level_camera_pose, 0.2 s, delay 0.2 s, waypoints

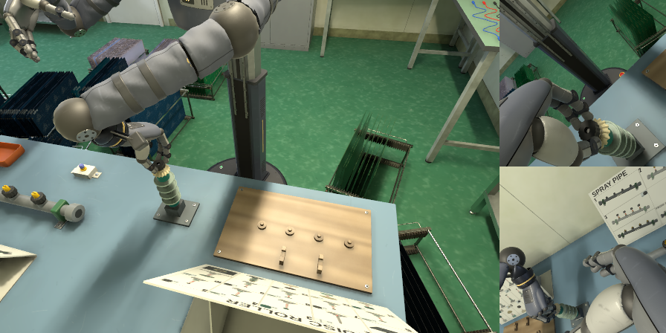R -451 241 649, 78 44 -45, -60 33 -73, 96, tips 15 -12 123, 21 106 124, 4 106 125, -13 107 122, -28 104 102. L -240 483 478, -1 100 0, -44 0 -90, 19, tips 20 -29 124, 24 -65 126, 5 -62 125, -10 -43 56, -22 -41 51. Base. Camera 676, -3 73 69, 100 4 0
R387560412578544455440533427096t500500500i500500500m500500500r500500500l500500500 L440621369499600500456500410019t500500500i500500500m500500500r500500500l500500500 B500500500

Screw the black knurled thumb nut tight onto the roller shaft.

R388560412578544455440533427096 L441621369499600500437500422004t490471488i497517494m501512493r500501500l501501501
